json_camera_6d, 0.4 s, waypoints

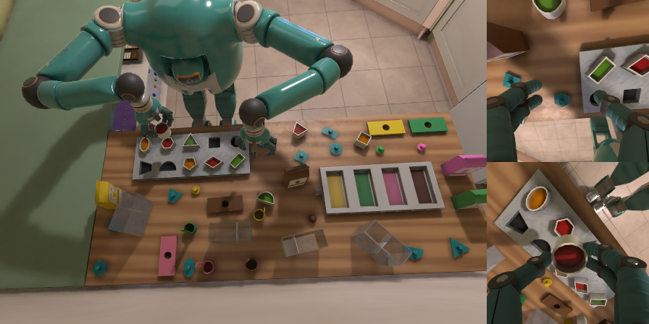R -288 -117 940, 6 35 93, 60 -76 25, 40, tips 0 -28 145, 12 28 147, -12 29 147. L 45 -45 916, 9 35 93, -99 -10 13, 70, tips 0 44 145, 12 -43 147, -12 -43 147. Base. Camera 1841, -6 -35 -93
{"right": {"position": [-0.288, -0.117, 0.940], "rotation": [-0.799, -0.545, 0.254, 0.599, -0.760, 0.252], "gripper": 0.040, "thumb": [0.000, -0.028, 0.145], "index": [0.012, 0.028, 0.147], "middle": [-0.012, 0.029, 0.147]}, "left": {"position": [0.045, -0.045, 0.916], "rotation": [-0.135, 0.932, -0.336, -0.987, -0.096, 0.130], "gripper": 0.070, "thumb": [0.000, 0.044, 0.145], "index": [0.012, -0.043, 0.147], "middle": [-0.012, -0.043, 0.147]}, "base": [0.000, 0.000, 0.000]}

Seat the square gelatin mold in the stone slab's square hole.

{"right": {"position": [-0.287, -0.118, 0.941], "rotation": [-0.799, -0.545, 0.255, 0.599, -0.760, 0.253], "gripper": 0.026, "thumb": [0.000, -0.013, 0.140], "index": [0.012, 0.015, 0.144], "middle": [-0.012, 0.017, 0.144]}, "left": {"position": [0.044, -0.046, 0.916], "rotation": [-0.135, 0.932, -0.336, -0.987, -0.096, 0.130], "gripper": 0.070, "thumb": [0.000, 0.044, 0.145], "index": [0.012, -0.043, 0.147], "middle": [-0.012, -0.043, 0.147]}, "base": [-0.003, 0.064, 0.133]}
